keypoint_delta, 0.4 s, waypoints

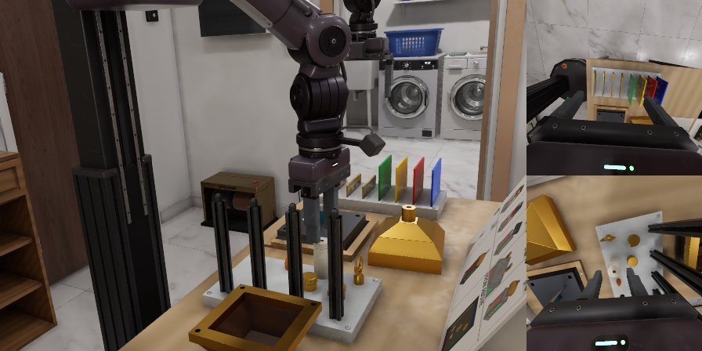R 74 300 679, 0 100 0, -58 0 -81, 44. L 221 149 1102, 0 100 0, 88 0 -47, 110. Base. Camera 376, -2 29 96, 100 6 0

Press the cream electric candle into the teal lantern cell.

R500539500500499501500500501 L501501500 B500500500
